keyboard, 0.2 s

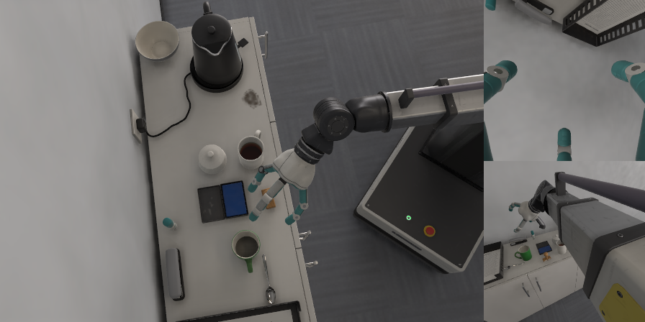R 13 930 189, -55 58 -60, 45 -40 -80, 112, tips 0 -64 147, 55 32 147, -55 32 147. Camera 1279, -4 95 30, 100 4 0

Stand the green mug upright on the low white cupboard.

> f20
